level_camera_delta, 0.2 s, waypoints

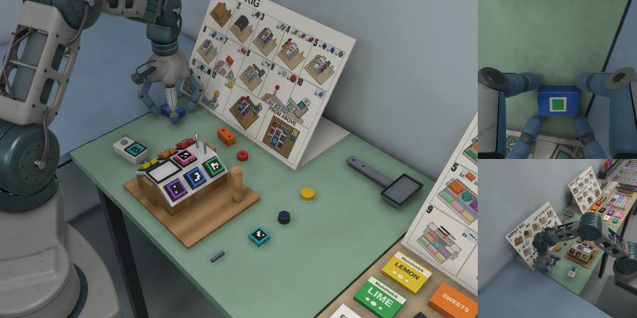R -170 724 987, 1 100 0, -16 0 99, 68, tips 0 -43 158, 43 0 158, 0 43 157, -43 0 158. Base. Camera 747, -1 67 74, 100 1 0

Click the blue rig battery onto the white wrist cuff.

R500500500500500500490t500506500i495500500m500495500r505500500 B500500500
